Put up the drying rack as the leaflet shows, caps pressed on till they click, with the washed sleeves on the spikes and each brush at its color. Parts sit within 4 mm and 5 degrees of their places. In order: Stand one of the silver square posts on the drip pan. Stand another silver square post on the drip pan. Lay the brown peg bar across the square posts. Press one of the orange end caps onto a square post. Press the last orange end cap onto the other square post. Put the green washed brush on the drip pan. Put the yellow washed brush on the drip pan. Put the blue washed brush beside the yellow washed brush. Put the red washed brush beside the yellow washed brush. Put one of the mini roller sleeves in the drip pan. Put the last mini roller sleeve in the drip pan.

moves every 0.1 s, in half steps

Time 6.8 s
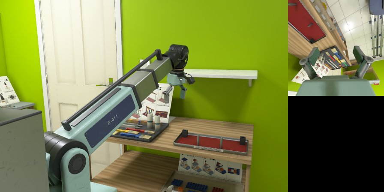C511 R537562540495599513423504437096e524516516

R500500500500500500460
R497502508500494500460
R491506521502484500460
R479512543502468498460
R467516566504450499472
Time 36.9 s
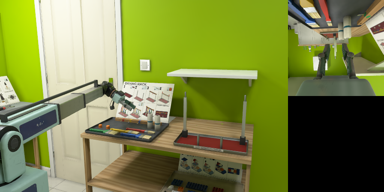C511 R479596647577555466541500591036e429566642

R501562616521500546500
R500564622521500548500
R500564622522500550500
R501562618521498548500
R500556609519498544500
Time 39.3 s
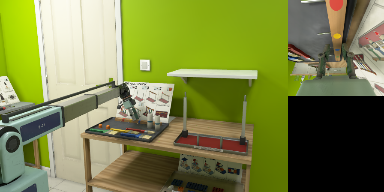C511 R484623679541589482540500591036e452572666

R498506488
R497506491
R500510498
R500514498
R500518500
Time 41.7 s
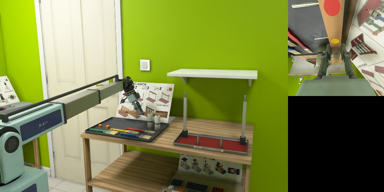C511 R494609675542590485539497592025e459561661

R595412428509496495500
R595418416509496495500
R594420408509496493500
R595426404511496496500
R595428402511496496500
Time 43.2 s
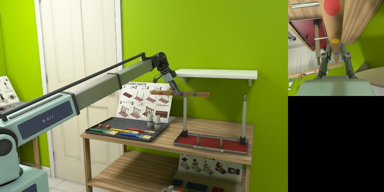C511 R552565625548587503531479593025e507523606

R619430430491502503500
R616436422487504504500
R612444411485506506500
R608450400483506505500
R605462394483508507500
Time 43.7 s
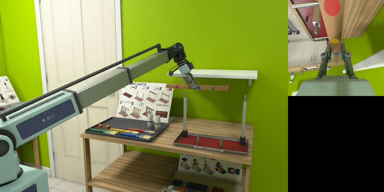C511 R574554609545589494534488593025e529511597

R603474393483508507500
R597488402483508505500
R585500417485506504500
R565514440489504502500
R546524457492504501500
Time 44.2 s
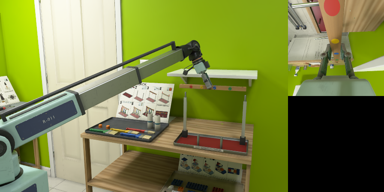C511 R591553592542589484539498592025e548509586

R526522476496502501500
R514514488
hold
hold
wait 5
R498502500
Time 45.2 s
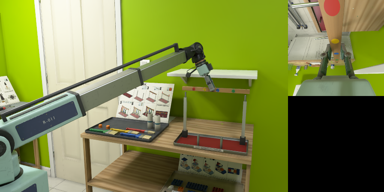C511 R594555590541589483539500592025e551511585

R496506501498500500500
R496512501
R498516502
R498518500
R500520500
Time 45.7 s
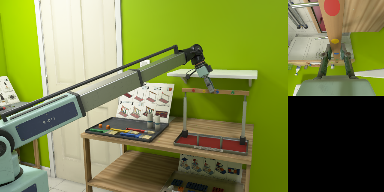C511 R593558590541589482539501592025e551513585

R501524504
R503530509
R504532511
R503532509
R501526504
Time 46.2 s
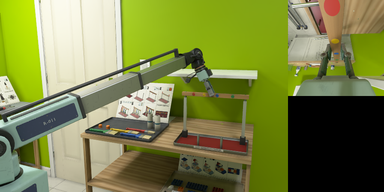C511 R594564591541589481540501592025e551518586

R500522502
R498514498
R497508495
R497504493
hold
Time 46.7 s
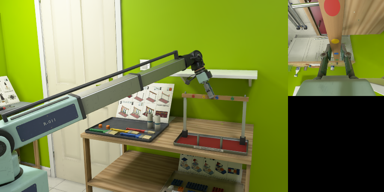C511 R593566590541589482539501592025e551521586

hold
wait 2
R500500500500502500511
R502498500
hold
R500496500500500500500
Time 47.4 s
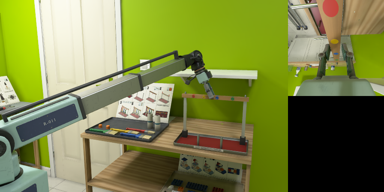C511 R593566590541589482540501592037e551521586

R500498500
hold
R500500500
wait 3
R493482503
R482464509500500500506
R459440518502502500500
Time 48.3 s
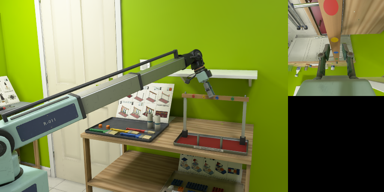C511 R593564590541589482540501592037e550519586

R435430524506506501500
R407442533512512502500
R384462540518518503500
R367486543522522504500
R361502544524526504500
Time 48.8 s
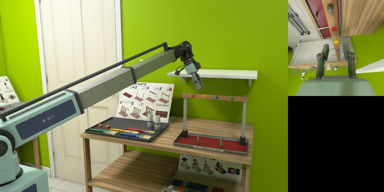C511 R575554597539591486547494588043e535509589

R357510545526528504500
R357512545526528504500
R357514545525528506500
R357514545525528506500
R357514545525528508500
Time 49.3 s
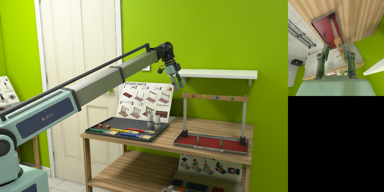C511 R550556605535593494561482577043e511510592

R355514545523530508500
R355516545523530508500
R357518545523530508500
R357524543525528510500
R359528544525530510500
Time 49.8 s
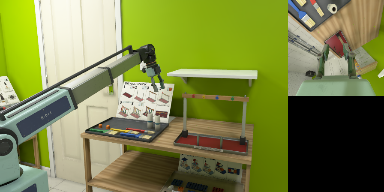C511 R520559615530595503577474558043e488513594

R361536544524530512500
R363544544522530512500
R365552543522530512500
R368560541522528514500
R370566539522528514500
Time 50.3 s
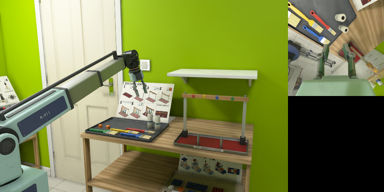C511 R493568624525596513589472537043e466521596

R372568540522528514500
R372572540522530514500
R372572540520530515500
R374572538520530515500
R374572540520528515500
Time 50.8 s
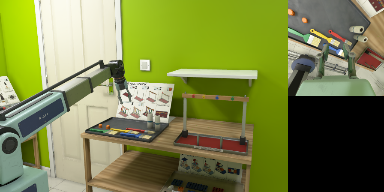C511 R468582631520596522596477515043e447533597

R374574538519528517500
R374572540519528517500
R374574540519528519500
R374572540519528517500
R374572538519528519500
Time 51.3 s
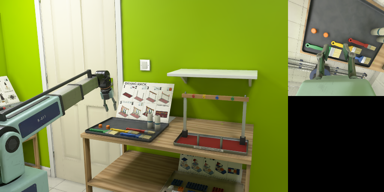C511 R444596639514594531599487493043e428547599

R376572538517528519500
R392576539515524517500
R415576539512520514500
R446570532
R471556526505506507500
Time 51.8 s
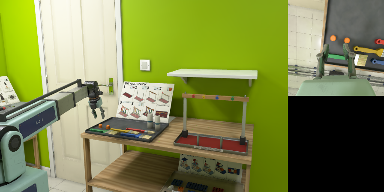C511 R425610647510592538597499477043e413560601

R491538517
hold
hold
hold
hold
hold
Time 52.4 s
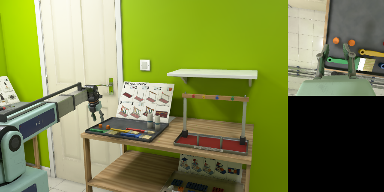C511 R424615649509592539597501476043e412564603

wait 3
R501514506
R504528513500502498500
R505544521
R506552525
R504550523
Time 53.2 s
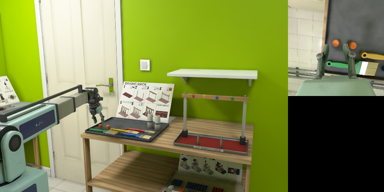C511 R424620652510591539597500475043e412569605

R505546519
R502530512
hold
hold
R500502500500500500467
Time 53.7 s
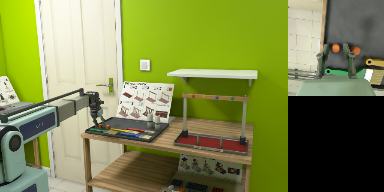C511 R425626654510591539597500475043e413574608

hold
hold
hold
hold
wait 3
R500480500
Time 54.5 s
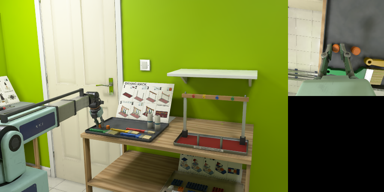C511 R425626654510591539597500475023e413574608

R504458499
R519434493500502500500
R543420485498506500500
R575420474498510500500
R603426462498514502500
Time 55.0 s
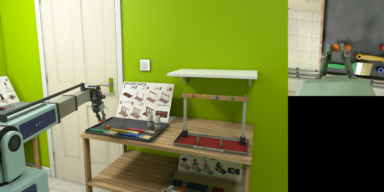C511 R430615652511592539596500473023e417564606

R623430455498516502500
R631434453498518502500
R634434451498518500500
R634436451500518500500
R634434449500518500500
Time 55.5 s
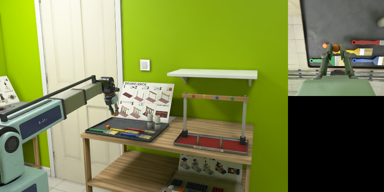C511 R454602643514592536593500463023e437553600

R634436449500518500500
R636434449498518500500
R636436451498518498500
R636436451498518498500
R634434451500518498500
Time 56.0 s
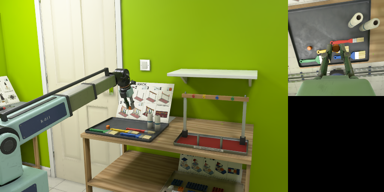C511 R480589633519592534588500452023e458542593

R634436449500518500500
R634434449500518500500
R636436449500518500500
R636436451498518498500
R636434451500518498500
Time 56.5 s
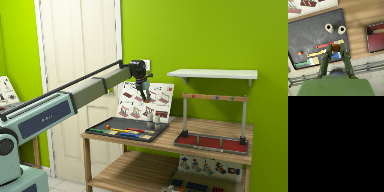C511 R507577624522592531581500442023e479530586

R634434451500518498500
R634436449500518498500
R634434449500518498500
R634434449500518498500
R634436451500518498500
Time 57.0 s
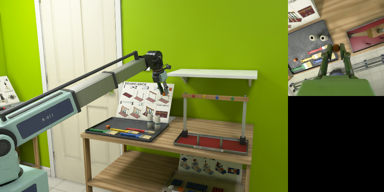C511 R532564614527592529574500433023e501519580

R632436451500518498500
R625440454502516498500
R606450461502514498500
R582466469502512500500
R552490482
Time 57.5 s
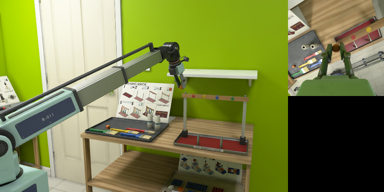C511 R555553605530592527566500425023e520509575

R528512490
R513518496
R504514499
hold
hold
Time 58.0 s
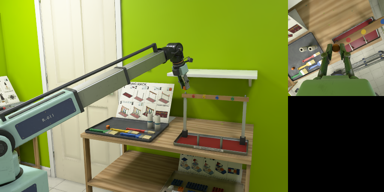C511 R559555604531592526565500424023e523511574

hold
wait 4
R500504498500500498500
R502510498
R502516498
R502520498
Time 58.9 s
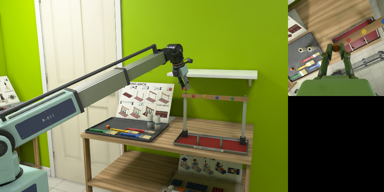C511 R559556604531591526565500424023e523512573

R502522500
R500522500
R502522502
R500520502
R500518502
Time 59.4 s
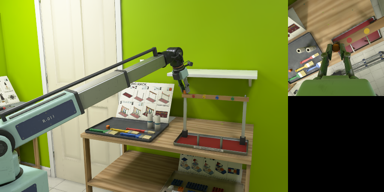C511 R559561604531591526565500424023e523516573

R500516500
hold
hold
R502506502498500502519
R502500502
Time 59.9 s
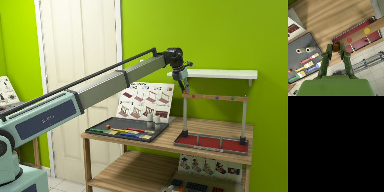C511 R559561604532591526565499424025e523516573

R502498502
hold
hold
hold
hold
hold
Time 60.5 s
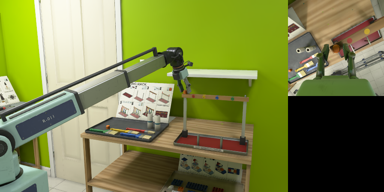C511 R559560604531591526565499424042e523516574

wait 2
R495482495
R486466490
R471458489499492496500
R457464493497484493500
R437490504492466489500
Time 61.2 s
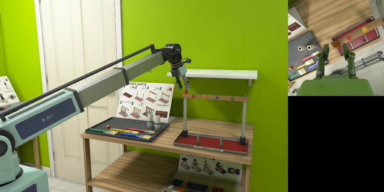C511 R556555603532591526567498426042e520511572

R419514513488452484500
R403534521485440479500
R393544523484432475500
R388548526482428473500
R384548526481428470500
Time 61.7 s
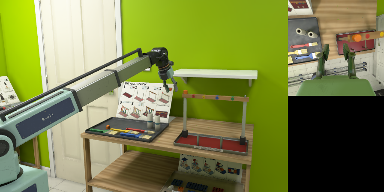C511 R538560606533589530589482457042e502517572

R384548528481428470500
R384548528481428470500
R384548528481426468500
R384550528479428468500
R384550528479428466500
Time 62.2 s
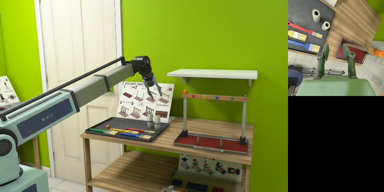C511 R516570612536587535591460506042e480527573

R382550527479428466500
R384548526479430466500
R382548525477430466500
R384550528478430464500
R384550528478430464500
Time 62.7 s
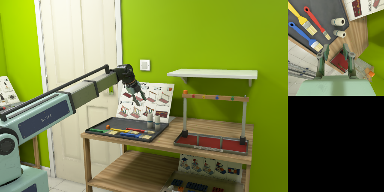C511 R493579617538584540566446552042e458538574

R384550528478432464500
R384548526476432462500
R384550528476432462500
R382548527476432460500
R384548528476434460500
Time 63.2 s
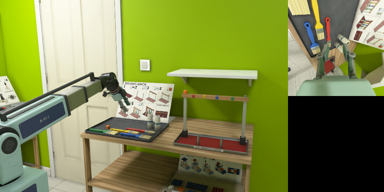C511 R470589623539581544520446581042e437548576

R384550526476434460500
R384548526476434460500
R384550526477434458500
R382550527475436457500
R384550530475436457500
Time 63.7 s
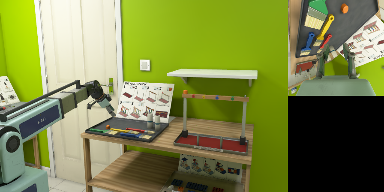C511 R448599628541577549468462587042e417558577

R393556533475438455500
R409562538475438455500
R440572547477444458500
R469578554478450462500
R496570550484462473500
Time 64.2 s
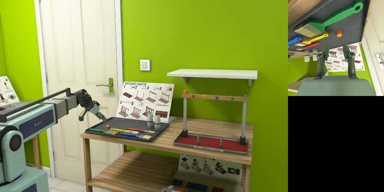C511 R432611636543573553429491570042e402570581

R510556540489474482500
R510534524
R506518513497492495500
hold
hold
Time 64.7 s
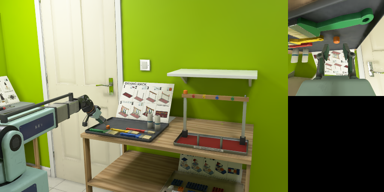C511 R433618641543572554421500561042e404577586

hold
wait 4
R507510507
R512520516500502500500
R518532525
R521538530
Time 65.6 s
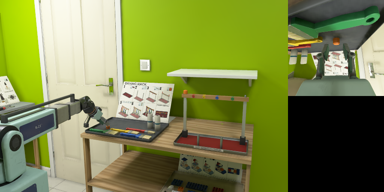C511 R435621644543572554421500562042e405579588

R522538528
R518532525
R512520516
hold
hold
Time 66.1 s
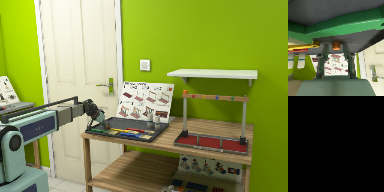C511 R438626648543572554422500562042e408583593

R500502500500500500468
hold
hold
hold
hold
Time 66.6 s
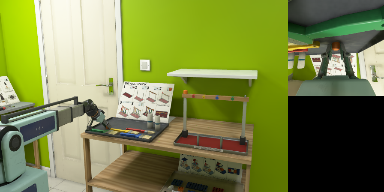C511 R438626648543572554422500562023e408584593

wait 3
R500480500
R504458499
R519432493500502502500
R539414486500504502500
R569410475500508502500
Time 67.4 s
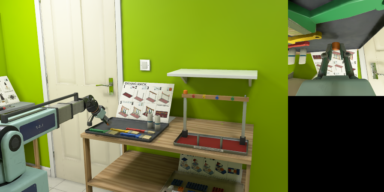C511 R440618647543573553422500563023e410576592

R593410465500510502500
R610416457500512502500
R619416455498514502500
R621418455498514502500
R623418455498514502500
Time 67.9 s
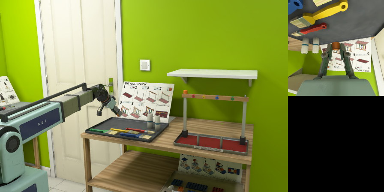C511 R460601639546574549427499568023e425561588

R621418453498514502500
R621418453498514500500
R621416453498514500500
R621416455500514500500
R623418453500514500500
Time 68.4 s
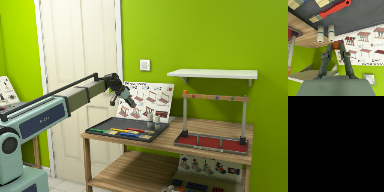C511 R483585630549575544433499575023e444547583

R623418453500514500500
R621418453498514500500
R621416453498514500500
R621418453498516500500
R623418453500516500500
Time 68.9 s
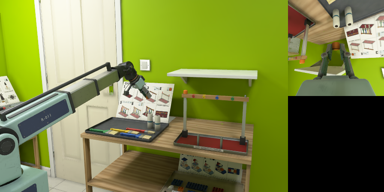C511 R507569621553575539441500580023e463533579

R623422453500516500500
R625424454500514500500
R630432450498514500500
R634442449498514500500
R636452447500514500500
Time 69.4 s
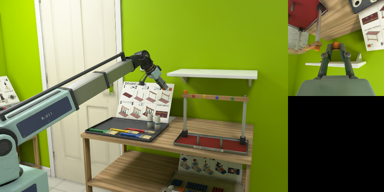C511 R532555611556576533449500586023e484520574

R638464448500514498500
R641474446500516498500
R643484444500516498500
R645490445500516498500
R645496445500514498500
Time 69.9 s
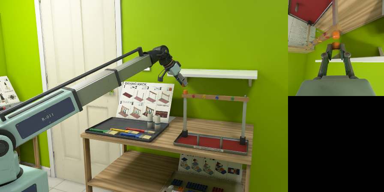C511 R559550601559576528458500591023e507515569

R645498447500514498500
R643498444500514498500
R643498444500514498500
R643498444500514498500
R645498445500514498500
